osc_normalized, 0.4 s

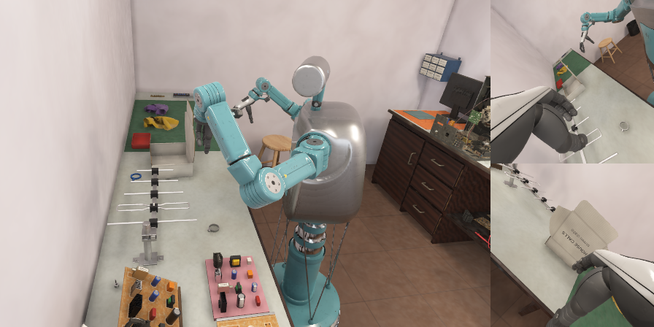R 430 -395 233, 0 0 -100, 90 43 0, 96, tips 15 -12 123, 21 106 124, 4 106 125. L 428 324 413, -1 0 -100, -47 88 0, 38, tips 15 -20 124, 21 -74 125, 4 -73 125. Base. Camera 171 1278 886, 11 -88 -47, -98 -17 9

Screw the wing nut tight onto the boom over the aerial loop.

[0.000, 0.000, 0.000, 0.000, 0.000, 0.000, -1.00, 0.000, 0.000, 0.000, 0.000, 0.000, 0.000, 0.000, 0.000, 0.000, 0.000, 0.000, 0.000, 0.000, 0.000, 0.000, 0.21, 0.000, 0.000, 0.000, 0.000, 0.000, 0.000, 0.000, 0.000, 0.000, -0.256, 0.317, 0.339]
